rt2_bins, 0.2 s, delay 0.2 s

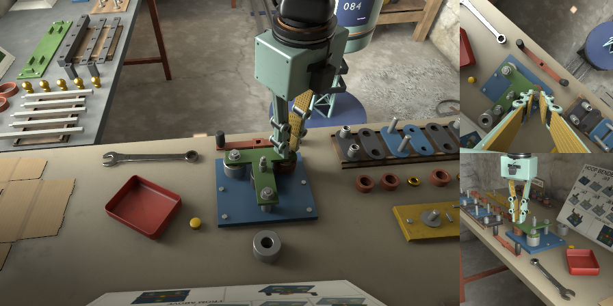R 759 -349 94, 0 0 -100, -55 83 0, 18. Camera 1179 -469 562, -65 0 -76, 6 100 -5

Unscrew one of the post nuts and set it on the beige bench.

0 128 128 129 128 128 191 255
